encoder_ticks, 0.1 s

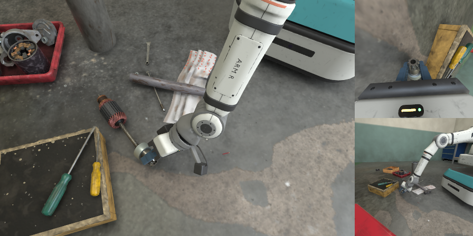R joints 8 94 60 -109 25 32, 747 -189 42, 45 -47 -76, 73 -29 62, 29. Torso joints 24. Camera 873 -23 646, -39 -25 -89, -52 86 -1
2142,3119,2731,811,2332,2411,29,24

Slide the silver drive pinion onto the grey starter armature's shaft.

2126,3152,2665,940,2383,2293,0,24
